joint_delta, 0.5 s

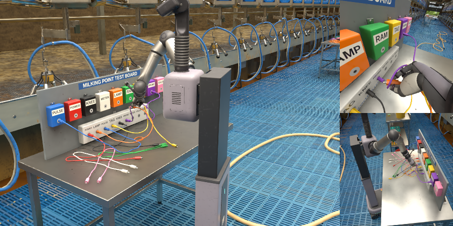R joints 145 32 3 130 60 58 26, 451 -304 980, 62 0 -78, -21 -96 -16, 0, tips 7 31 103, 15 50 106, 6 38 52, -8 36 47. Torso joints 822. Base. Camera -414 1398 1530, 33 -89 -30, -94 -35 0

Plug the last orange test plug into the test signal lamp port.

R473465578372669498408499t509523490i503475488m500500500r500500500 B500500500
